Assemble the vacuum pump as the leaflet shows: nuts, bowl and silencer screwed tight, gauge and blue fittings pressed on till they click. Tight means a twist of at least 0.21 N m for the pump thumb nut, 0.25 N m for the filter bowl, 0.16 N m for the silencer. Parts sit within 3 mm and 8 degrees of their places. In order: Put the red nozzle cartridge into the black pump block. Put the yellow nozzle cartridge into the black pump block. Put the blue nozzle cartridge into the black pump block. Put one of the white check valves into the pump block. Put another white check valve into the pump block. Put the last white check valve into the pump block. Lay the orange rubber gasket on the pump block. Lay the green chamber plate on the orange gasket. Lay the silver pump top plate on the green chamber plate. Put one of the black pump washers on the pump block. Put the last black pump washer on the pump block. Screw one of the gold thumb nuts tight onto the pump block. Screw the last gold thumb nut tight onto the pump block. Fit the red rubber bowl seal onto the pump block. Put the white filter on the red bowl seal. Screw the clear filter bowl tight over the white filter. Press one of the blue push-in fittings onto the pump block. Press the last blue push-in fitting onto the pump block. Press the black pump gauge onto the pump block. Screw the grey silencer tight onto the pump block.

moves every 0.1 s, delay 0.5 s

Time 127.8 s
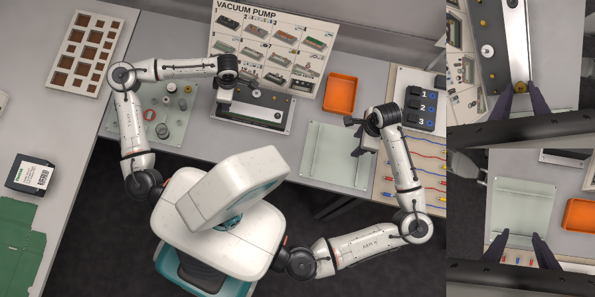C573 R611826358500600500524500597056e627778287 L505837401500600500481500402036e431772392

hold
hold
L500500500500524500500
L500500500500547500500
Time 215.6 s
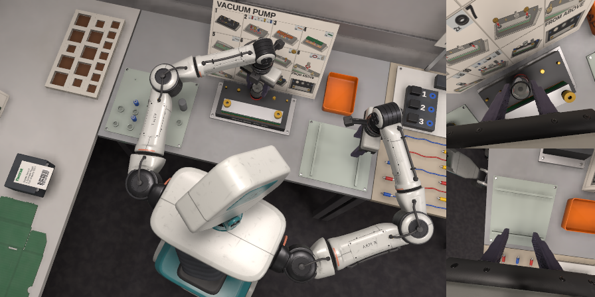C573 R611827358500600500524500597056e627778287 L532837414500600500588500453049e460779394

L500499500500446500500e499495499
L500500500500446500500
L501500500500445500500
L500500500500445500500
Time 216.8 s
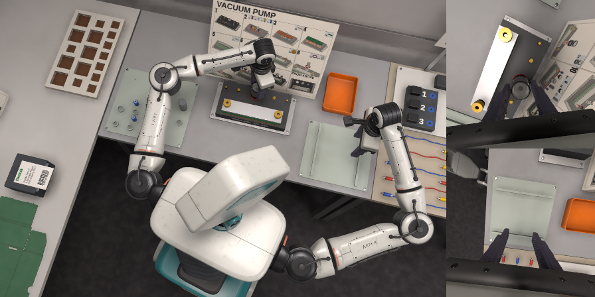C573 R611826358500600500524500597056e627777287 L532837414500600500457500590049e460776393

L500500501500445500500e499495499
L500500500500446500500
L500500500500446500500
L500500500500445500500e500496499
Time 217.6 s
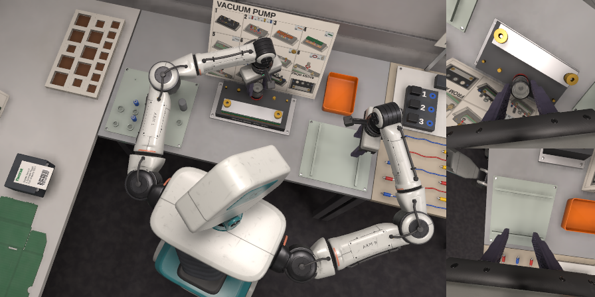C573 R611826358500600500524500597056e627777287 L532837414500600500414500449049e460773393

hold
L500500500
L500500500501500500460
L500500500501500500460
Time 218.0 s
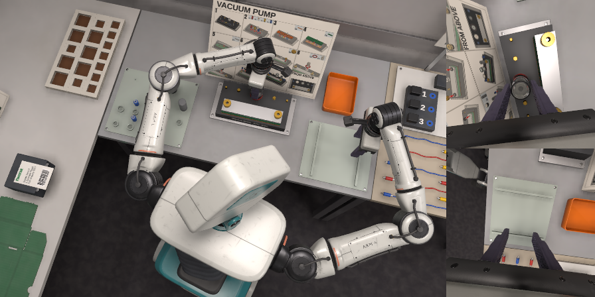C573 R611827358500600500524500597056e627777287 L532837414500600500480500402049e460771392

L500500500500500500460
L500500500500500500460
L500500500500500500490
L500500500499500500490
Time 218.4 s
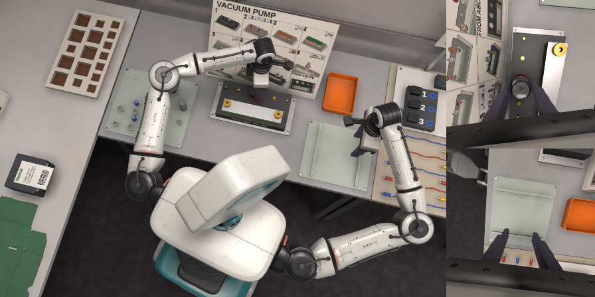C573 R611826358500600500524500597056e627777287 L532837414500600500498500400049e460770392

L500500500500500500490
hold
hold
hold
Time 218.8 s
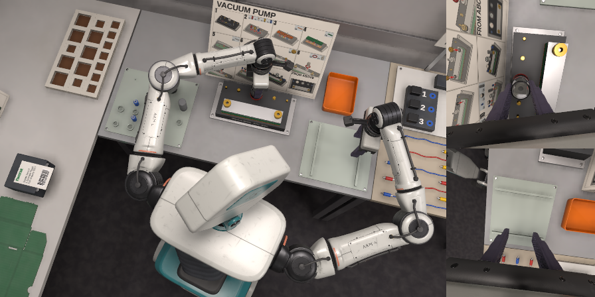C573 R611826358500600500524500597056e627777287 L532837414500600500499500400040e460770392

hold
L500500500500523500500
L500500500500547500500
L500500500499554500500e499505501
L500500500499554500500
L500500500500555500500e500503501
L500500500500555500500
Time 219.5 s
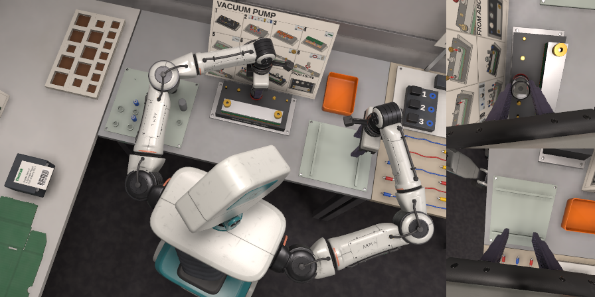C573 R611826358500600500524500597056e627777287 L532837414500600500499500400040e460770392

L500500500500555500500
L500500500500555500500e501504501
L500500500500554500500
L500500500500554500500e501501500
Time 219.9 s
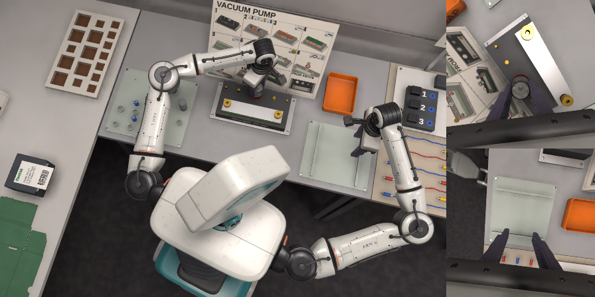C573 R611826358500600500524500597056e627777287 L532837414500600500430500429040e460772393

L500500500500555501500
L500500500500555500500
L499500500500555500500
L499500500500555500500e500500500
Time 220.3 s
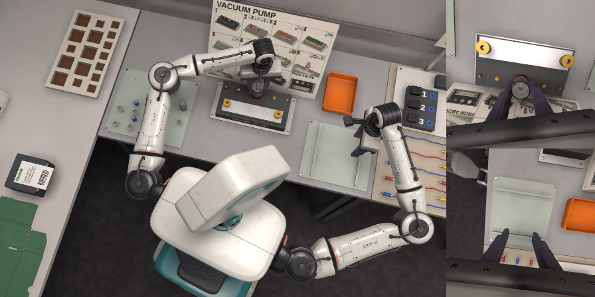C573 R611827358500600500524500597056e627777287 L532837414500600500400500504040e460774393

L499500500500554500500
L500500500500554500500
L500500500500555500500
L499500500501555500500e501501501
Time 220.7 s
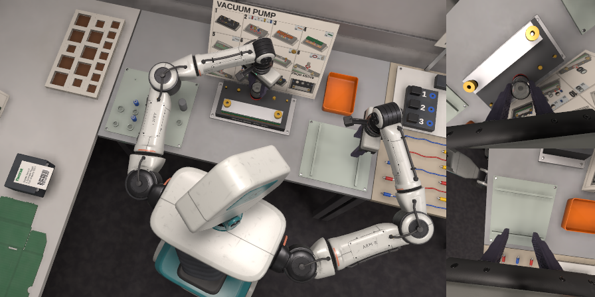C573 R611827358500600500524500597056e627777287 L532838414500600500436501577040e460776393

L499500500500555500500
L499500500500554500500
L500500500501554500500e499501500
L500500500500555500500
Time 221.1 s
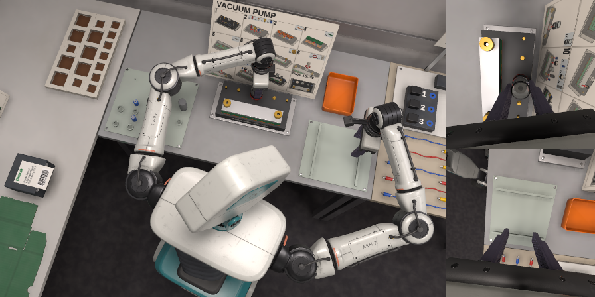C573 R611827358500600500524500597056e627777287 L532838414500600499513501599040e460777394

L500500500500555500500
L500500500500555500500e500500500
L500500500500555500500
L500500500500554499500
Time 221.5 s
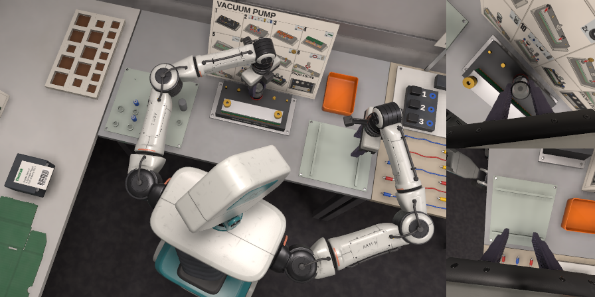C573 R611826358500600500524500597056e627777287 L532838414500600500582500557040e460779394

L500500500500554500500e499501500
L500500500500551500510
L500500500500532500509
L500500500500511500500
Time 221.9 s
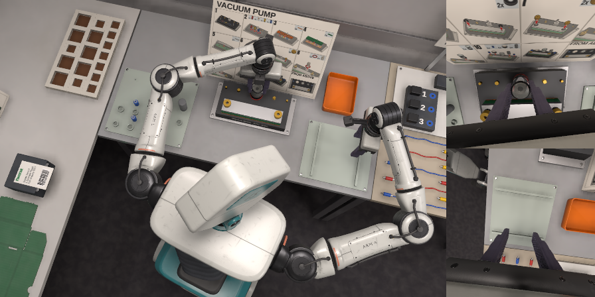C573 R611826358500600500524500597056e627777287 L532838414499600500597500477040e460779394

hold
hold
hold
hold
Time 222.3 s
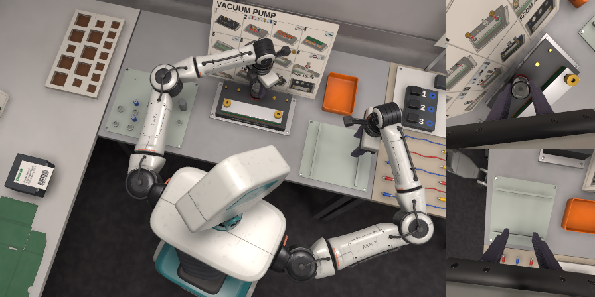C573 R611827358500600500524500597056e627777287 L532838414500600500551500414040e460780394

hold
L500500500500477500500
L500500500500454500500e500498500
L500500500500446500500
L500500500500445500500e498497499
L500501500500445500500
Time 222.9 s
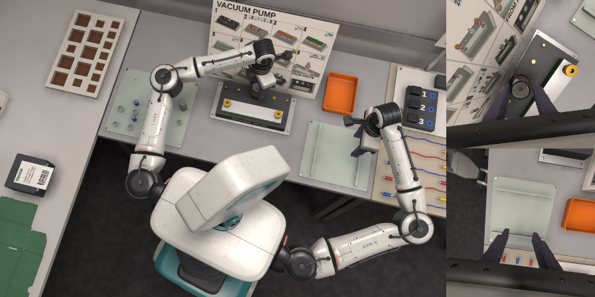C573 R611826358500600500524500597056e627777287 L532838414500600500542500409049e460780394

L500500500500446500500
L500499500500446500500e500497500
L500500500500445500500
L500500500500445500500
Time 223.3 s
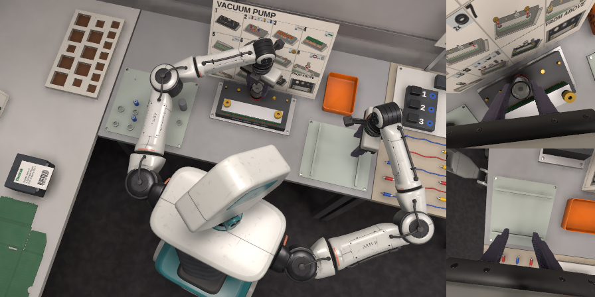C573 R611826358500600500524500597056e627777287 L532838414500600500589500454049e460780394

L500500500500446500500e499495499
L500500500500446500500
L500499500500445500500
L500500500500445500500
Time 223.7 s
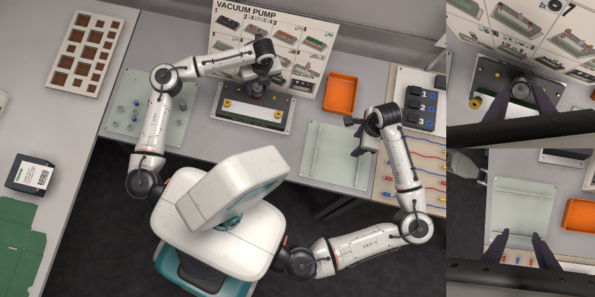C573 R611826358500600500524500597056e627777287 L532838414500600500594500534049e460779394

L500500500500446500500e499495499
L500500499499446500500
L500500500500445500500
L500500500500445500500
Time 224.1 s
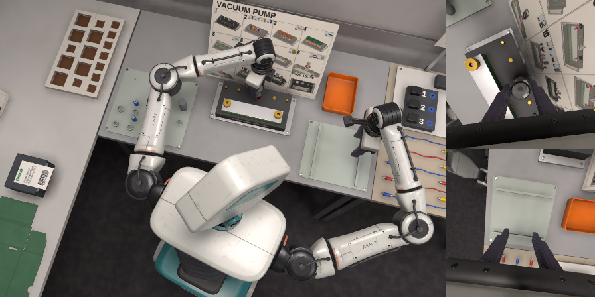C573 R611827358500600500524500597056e627777287 L532838414500600500538500593049e460777394

L500500500500446500500e499495499
L500500500499446500500
L500500500500445500500
L500500500500445500500e500496499
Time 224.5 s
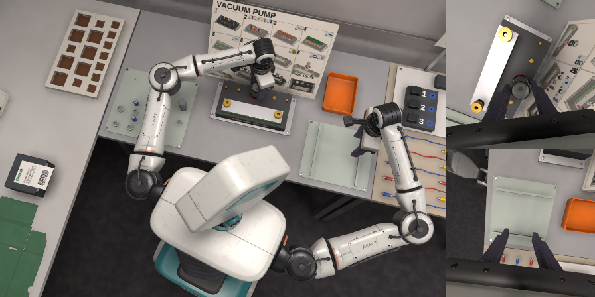C573 R611826358500600500524500597056e627777287 L532838414500600500457500590049e460776393

L500500500500446500500
L500500500500446500500
L500500500500445500500e499495499
L500500500500445499500
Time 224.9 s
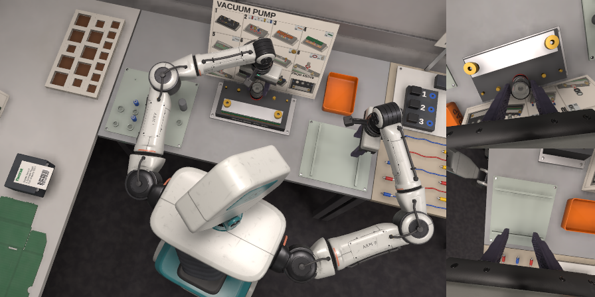C573 R611826358500600500524500597056e627777287 L532838414500600500404500529049e460775393

L500500500500446499500
L500500500500446500500e500494498
L500500500500449500500
L500500500500468500500
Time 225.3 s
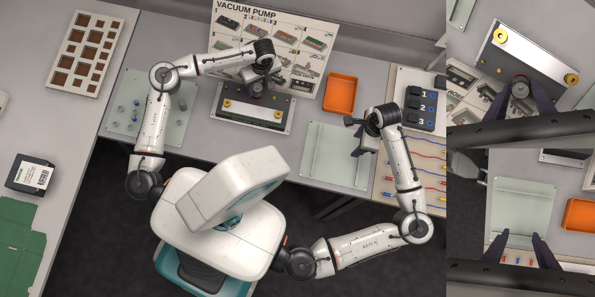C573 R611826358500600500524500597056e627777287 L532838414500600500420500439049e460773393

L499500501500489500500
hold
L500500500500500500460
L500500500500501500460
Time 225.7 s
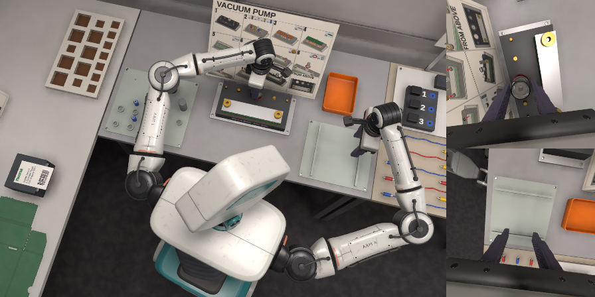C573 R611827358500600500524500597056e627777287 L532838414500600500480500402049e460771392

L500500500500501500460
L500500500500500500460
L500500500500500500490
L500500500500500500490
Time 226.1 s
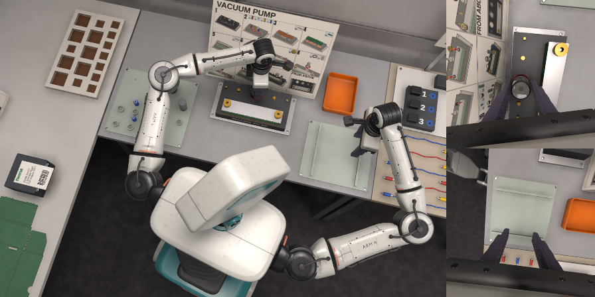C573 R611826358500600500524500597056e627777287 L532838414500600500499500400049e460771392

L500500500500500500490
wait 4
L500500500500523500500
L500500500500546500500e500503501
L500500500500554500500
L500500500500554500500
L500500500500555500500e501503501
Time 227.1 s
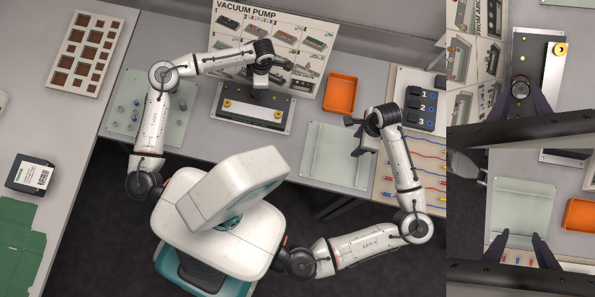C573 R611826358500600500524500597056e627777287 L532838414500600500498500400040e460771392

L500500500500555500500
L500500500500555500500
L500500500500554500500e499502500
L500500500500554500500
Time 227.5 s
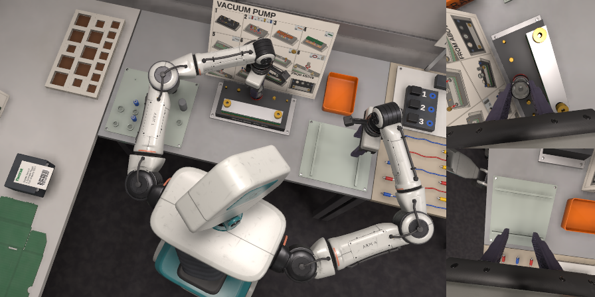C573 R611826358500600500524500597056e627777287 L532838414500600500446500416040e460772393

L500500500500555500500
L500500500500555500500
L499500500500555500500e500503501
L499500500500555500500
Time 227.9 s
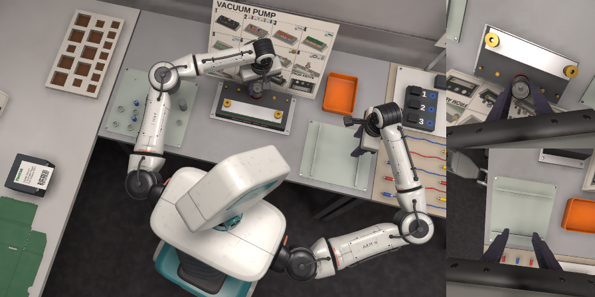C573 R611827358500600500524500597056e627777287 L532838414500600500401500483040e460774393

L499500500500554500500
L499500500500554500500e500501500
L499500500500555500500
L499500500500555500500
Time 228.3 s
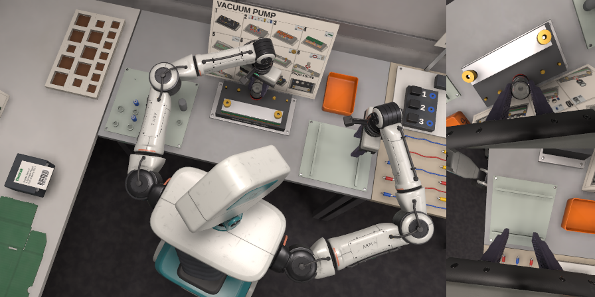C573 R611827358500600500524500597056e627777287 L532838414500600500421500562040e460776393

L499500500500555500500e499500500
L499500500500554500500
L499500500500554500500
L499500500500555500500
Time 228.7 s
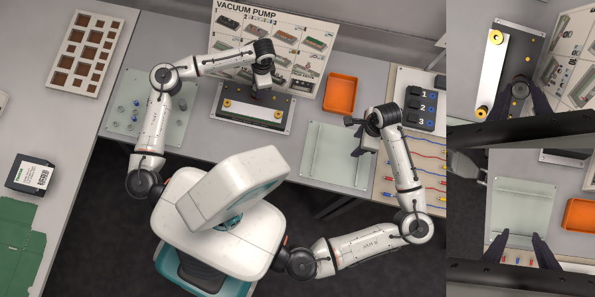C573 R611827358500600500524500597056e627777287 L532838414500600500492500600040e460777394

L499500501500555500500e499500500
L500500501500554500500
L500500501500554500500
L500500501500555500500
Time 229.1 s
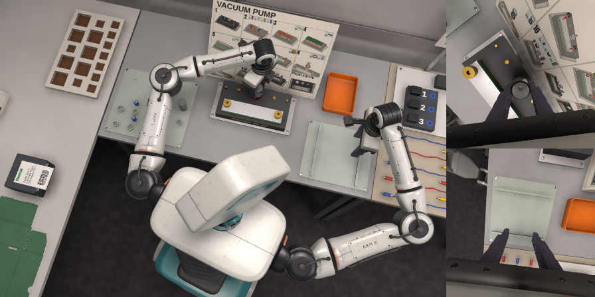C573 R611827358500600500524500597056e627777287 L532838414500600500569500573040e460778394

L500500501500555500500e499500500
L500500501500555500500
L500500501500551500510
L500500500500531500509
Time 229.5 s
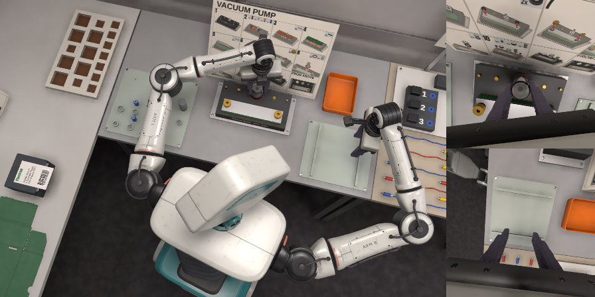C573 R611826358500600500524500597056e627777287 L532838414500600500600500498040e460779394

L500500500500511500500
hold
hold
hold
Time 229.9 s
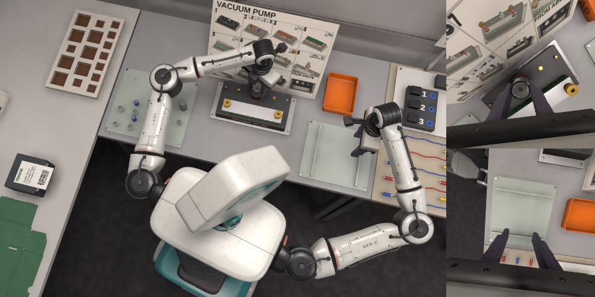C573 R611826358500600500524500597056e627777287 L532838414500600500566500425040e460780394

hold
hold
L500500500500477500500e501497500
L500500500500455500500
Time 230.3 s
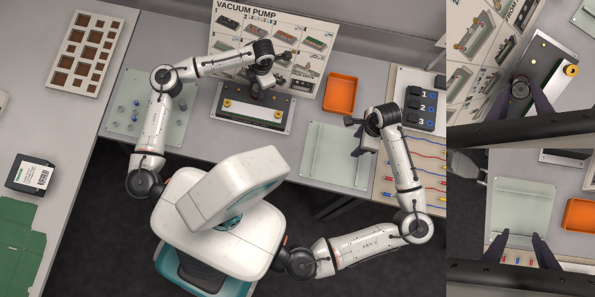C573 R611826358500600500524500597056e627777287 L532838414500600500542500409049e460781394

L500500500500448500500
L500500500500447500500e499496499
L500500500500447500500
L500499500500447500500
L500500500500447500500
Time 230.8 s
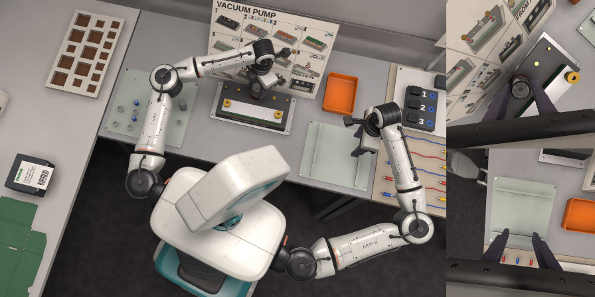C573 R611826358500600500524500597056e627777287 L532838414500600500562500422049e460780394

L500500500500447500500e501497500
L500500500500448500500
L500500500500448500500
L500501500500447500500e499496499
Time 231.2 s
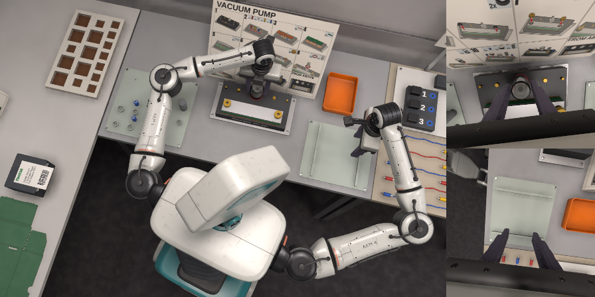C573 R611827358500600500524500597056e627778287 L532838414500600500600500490049e460779394

L500500500500447500500
L500499500500447500500
L500500500499447500500
L500500500499447500500e500495499
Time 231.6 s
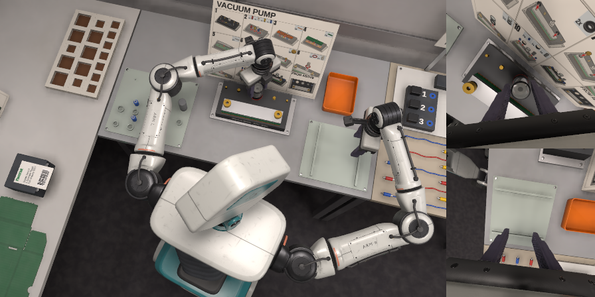C573 R611826358500600500524500597056e627777287 L532838414500600500576500565049e460779394

L500500500500447500500
L500500500500448500500
L500500500500448500500
L500500500500447500500e499495499
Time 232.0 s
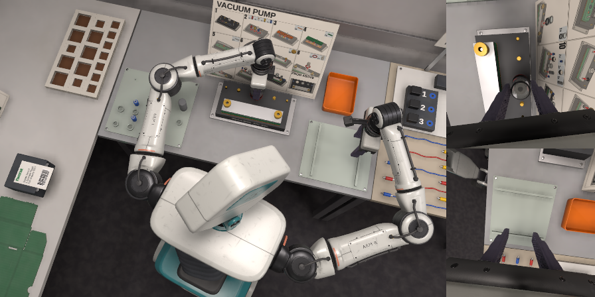C573 R611826358500600500524500597056e627777287 L532838414500600500505500600049e460778394

L500500499500447500500
L500500500500447500500
L500500500499447500500
L500500500500447500500e500495499
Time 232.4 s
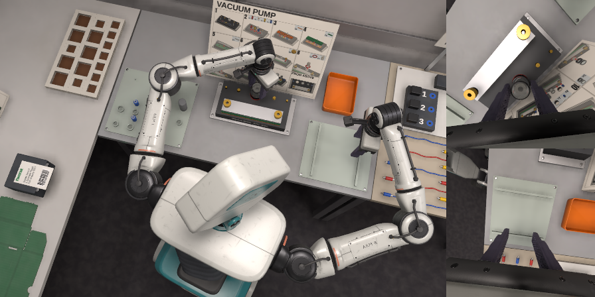C573 R611826358500600500524500597056e627777287 L532838414500600500432500573049e460776393

L500500500500447500500
L500499500500448500500
L500500500500451500500e499496499
L500500500500469500500
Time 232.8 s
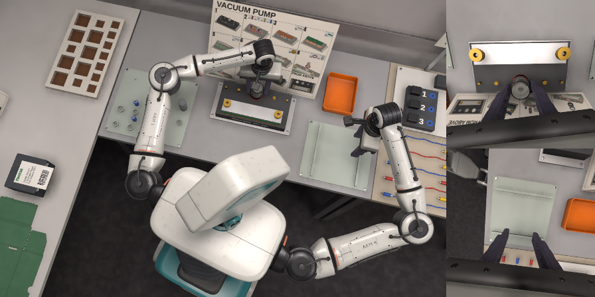C573 R611826358500600500524500597056e627777287 L532838414500600500400500501049e460775393

hold
hold
L500500500500500499460
L500500500500500500460
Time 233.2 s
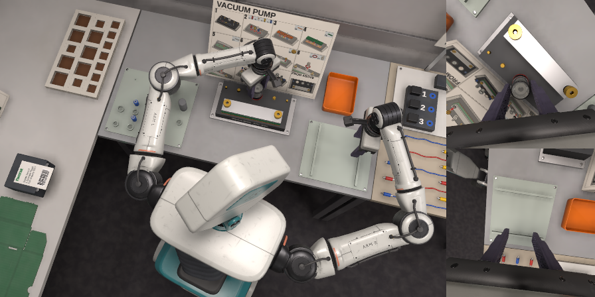C573 R611826358500600500524500597056e627777287 L532838414500600500429500429049e460774393

L500500500500500500460
hold
hold
hold
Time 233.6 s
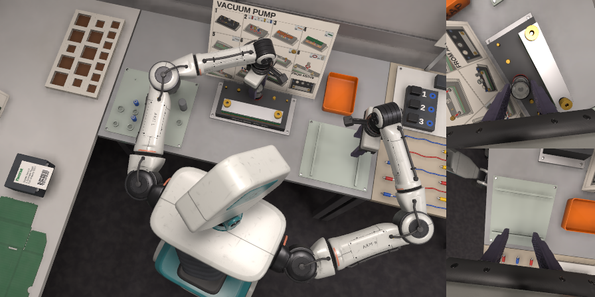C573 R611827358500600500524500597056e627777287 L532838414500600500443500418049e460773393

hold
hold
L500500500500500500490
L500500500500500500490
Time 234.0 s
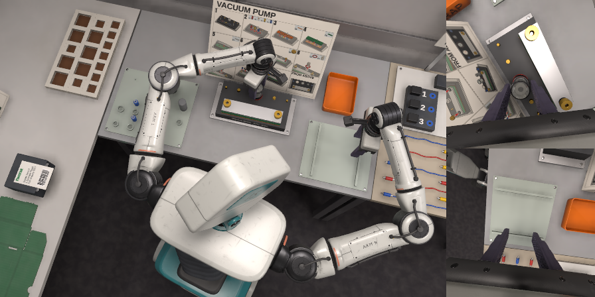C573 R611827358500600500524500597056e627777287 L532838414500600500444500417049e460773393

L500500500500500500490
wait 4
L500500500500523500500
L500500500500546500500
L500500500500554500500e500502500
L500500500500554500500
L500500500500554500500
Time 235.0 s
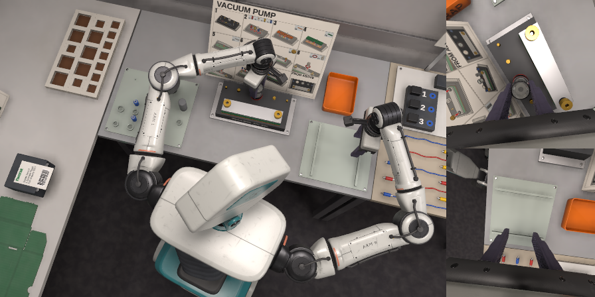C573 R611826358500600500524500597056e627777287 L532838414500600500444500417041e460773393

L500500500500555500500e501504501
L500500500500555500500
L500500500500554500500e500501500
L500500500500554500500
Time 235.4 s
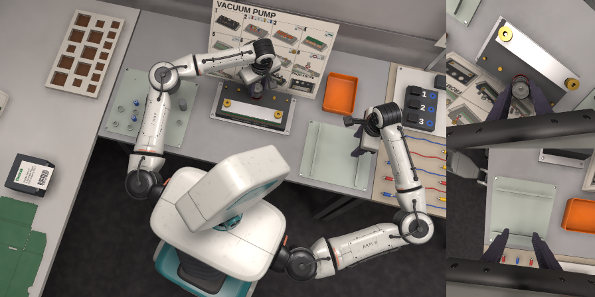C573 R611827358500600500524500597056e627777287 L532838414500600500409500459041e460774393

R500500500 L500500500500554500500
L500500500500554500500
L500500500500555500500e499501500
L500500500500555500500
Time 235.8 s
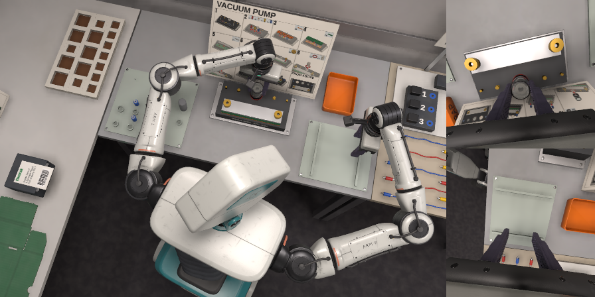C573 R611826358500600500524500597056e627777287 L532838414500600500408500540041e460776393

L500500500500554500500
L500500500500554500500e498502500
L500500500500554500500
L500500500500554500500
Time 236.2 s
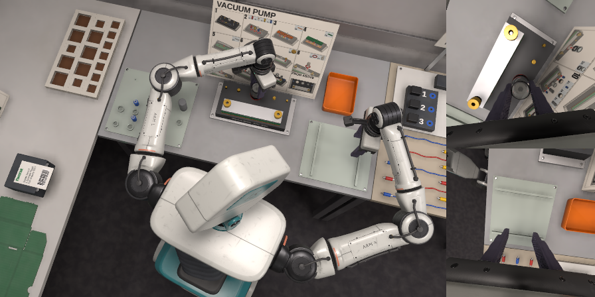C573 R611827358500600500524500597056e627777287 L532838414500600500467500594041e460777394

L500500500500555500500e499501500
L500500500500555500500
L500500500500554500500
L500500500500554500500e499500500
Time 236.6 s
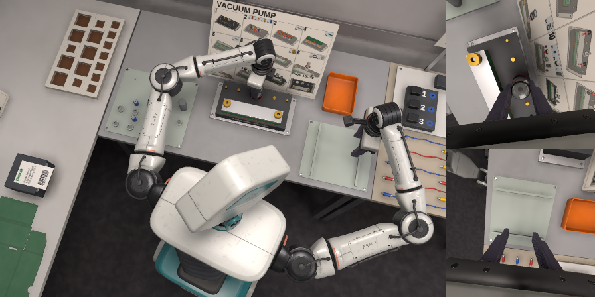C573 R611827358500600500524500597056e627777287 L532838414500600500547500588041e460778394

L500500500500554500500
L500500500500554500500
L500500500500551500500
L500500500500534500500
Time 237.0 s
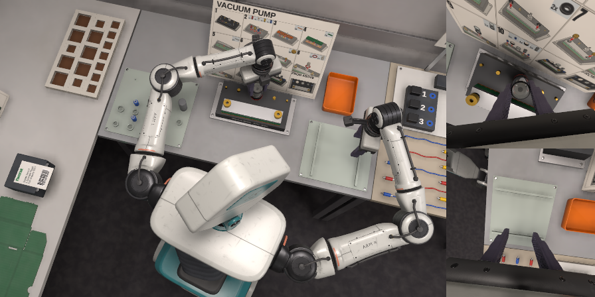C573 R611827358500600500524500597056e627777287 L532839414500600500597500524041e460779394

hold
hold
hold
L499500500500505500510
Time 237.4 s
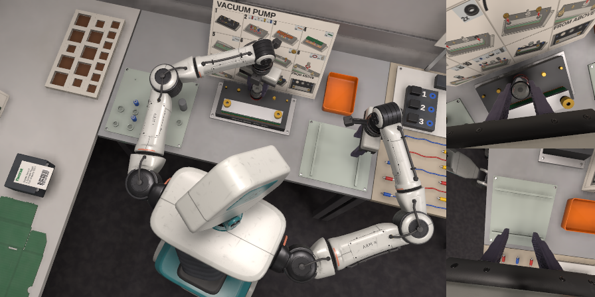C573 R611827358500600500524500597056e627777287 L532839414500600500585500447041e460780394

hold
hold
hold
hold
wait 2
